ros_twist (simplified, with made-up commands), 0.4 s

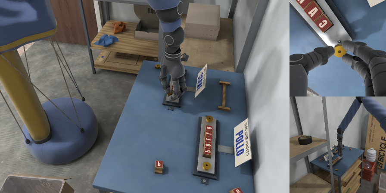R 472 -750 66, 0 -5 -100, 14 -99 5, 14, tips 0 -18 176, 15 18 178, -15 19 178. Base. Camera 34 -1345 761, 33 63 -70, 88 -47 -1

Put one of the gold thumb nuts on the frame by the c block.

twist: {linear: {x: 0.021, y: 0.002, z: -0.010}, angular: {x: 0.02, y: 0.02, z: 0.42}}
gripper: {position: 0.000}
thumb: {thumb_x: 0.000, thumb_y: 0.000, thumb_z: 0.000}
index: {index_x: 0.000, index_y: 0.000, index_z: 0.000}
middle: {middle_x: 0.000, middle_y: 0.000, middle_z: 0.000}
cmd_vel: {linear: {x: 0.000, y: 0.000}, angular: {z: 0.000}}
